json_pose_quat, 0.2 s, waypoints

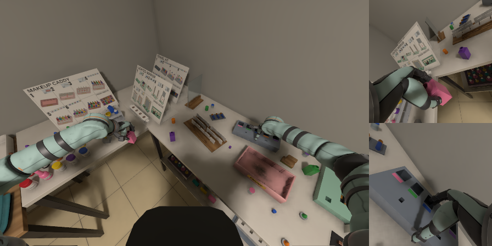R 565 -456 59, 0 0 -100, 84 -55 0, 77, tips 13 -5 104, 20 85 105, 5 84 105. L 462 272 180, 0 0 -100, -98 18 0, 27, tips 13 -20 104, 20 -59 105, 5 -59 104. Base. Head 0 45. Camera 95 0 670, 68 0 -74, 0 -100 0
{"right": {"position": [0.565, -0.456, 0.059], "rotation": [0.001, -0.879, -0.477, 0.001], "gripper": 0.077, "thumb": [0.013, -0.005, 0.104], "index": [0.020, 0.085, 0.105], "middle": [0.005, 0.084, 0.105]}, "left": {"position": [0.462, 0.272, 0.180], "rotation": [0.003, -0.641, 0.768, 0.000], "gripper": 0.027, "thumb": [0.013, -0.020, 0.104], "index": [0.020, -0.059, 0.105], "middle": [0.005, -0.059, 0.104]}, "base": [0.000, 0.000, 0.000], "head": [0.001, 0.786]}

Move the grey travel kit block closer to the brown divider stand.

{"right": {"position": [0.565, -0.455, 0.051], "thumb": [0.013, -0.006, 0.104], "index": [0.020, 0.084, 0.105]}, "left": {"gripper": 0.012, "thumb": [0.014, -0.033, 0.101], "index": [0.019, -0.051, 0.103], "middle": [0.005, -0.053, 0.103]}}
